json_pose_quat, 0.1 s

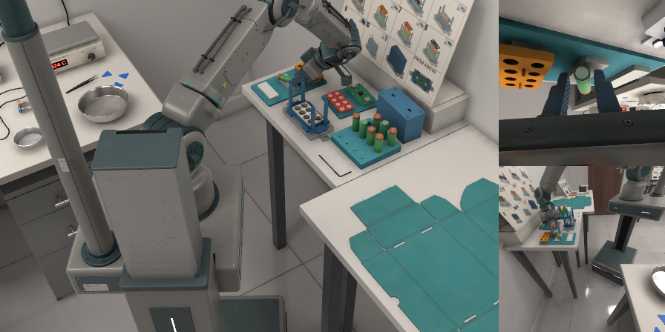R 593 -268 833, 33 58 -74, -87 49 0, 28. Base. Camera -835 -232 1899, 71 6 -70, 2 -100 -6
{"arm": {"position": [0.593, -0.268, 0.833], "rotation": [0.309, -0.471, 0.806, 0.181], "gripper": 0.028}, "base": [0.000, 0.000, 0.000]}

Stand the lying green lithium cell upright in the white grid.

{"arm": {"position": [0.595, -0.264, 0.834], "rotation": [0.248, -0.482, 0.827, 0.147]}}
